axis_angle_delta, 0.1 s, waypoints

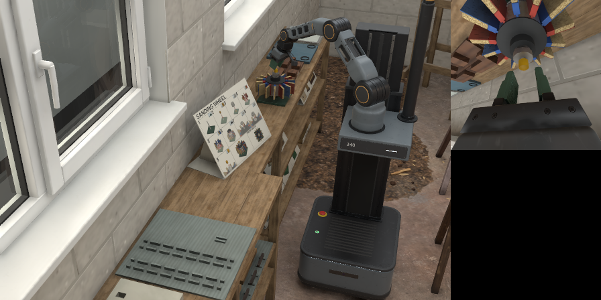R -310 -505 194, -15 -36 -92, 92 -40 1, 34. Base. Camera 2450 107 1437, -81 -26 -53, -30 95 0

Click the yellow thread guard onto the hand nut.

position: 0.6 0.6 2.1; rotation: 0.52 0.23 0.82 0.6
base: 0.0 0.0 0.0
